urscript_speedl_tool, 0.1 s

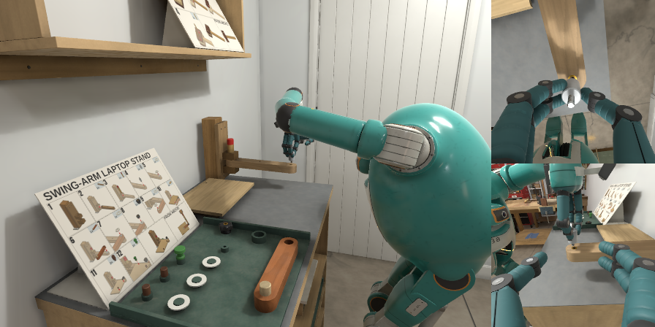R 224 333 1408, -34 17 -92, -94 0 35, 70, tips 0 -44 145, 12 42 147, -12 43 147. L 183 349 1291, -2 100 0, 59 2 81, 16, tips 0 17 145, 12 -16 146, -12 -16 146. Base. Camera 510, -1 29 96, 100 3 0

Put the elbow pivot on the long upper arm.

speedl(in_tool([0.000, 0.000, 0.000, 0.00, 0.00, 0.00]), a=5) # right
rq_move(113) # right
set_thumb([0.000, 0.000, 0.000]) # right
set_index([0.000, 0.000, 0.000]) # right
set_middle([0.000, 0.000, 0.000]) # right
speedl(in_tool([0.010, -0.002, 0.020, 0.03, 0.08, -0.01]), a=5) # left
rq_move(253) # left
set_thumb([0.000, 0.000, 0.000]) # left
set_index([0.000, 0.000, 0.000]) # left
set_middle([0.000, 0.000, 0.000]) # left
set_base([0.000, 0.000, 0.00])
